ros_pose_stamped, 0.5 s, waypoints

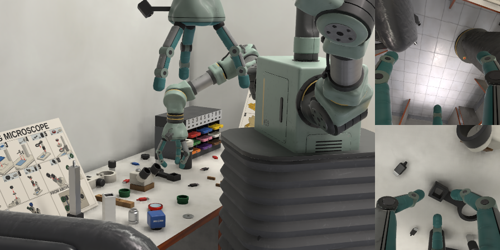R 213 -613 63, 0 0 -100, 53 -85 0, 54, tips 0 -35 147, 30 18 147, -31 18 147. L 426 419 506, -1 0 -100, 0 -100 0, 142, tips 0 82 147, 71 -41 147, -71 -41 147. Base. Camera 692 1380 638, -25 -95 -21, -97 25 2
right_pose: {position: {x: 0.2130, y: -0.6130, z: 0.0632}, orientation: {x: -0.961, y: -0.278, z: -0.002, w: 0.002}}
right_gripper: {position: 0.0540}
right_thumb: {thumb_x: 0.0000, thumb_y: -0.0346, thumb_z: 0.1468}
right_index: {index_x: 0.0303, index_y: 0.0176, index_z: 0.1465}
right_middle: {middle_x: -0.0306, middle_y: 0.0175, middle_z: 0.1469}
left_pose: {position: {x: 0.4262, y: 0.4185, z: 0.5060}, orientation: {x: -1.000, y: 0.000, z: 0.005, w: 0.002}}
left_gripper: {position: 0.1421}
left_thumb: {thumb_x: 0.0000, thumb_y: 0.0820, thumb_z: 0.1466}
left_index: {index_x: 0.0711, index_y: -0.0411, index_z: 0.1465}
left_middle: {middle_x: -0.0711, middle_y: -0.0410, middle_z: 0.1465}
base: {forward: 0.0000, left: 0.0000, turn_left: 0.000}

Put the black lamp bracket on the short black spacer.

right_pose: {position: {x: 0.2143, y: -0.6101, z: 0.0214}, orientation: {x: -0.964, y: -0.267, z: -0.001, w: -0.003}}
right_index: {index_x: 0.0305, index_y: 0.0176, index_z: 0.1465}
right_middle: {middle_x: -0.0305, middle_y: 0.0180, middle_z: 0.1468}
left_pose: {position: {x: 0.4259, y: 0.4187, z: 0.5061}, orientation: {x: -1.000, y: 0.000, z: 0.005, w: 0.001}}
base: {forward: 0.0000, left: 0.0001, turn_left: 0.000}
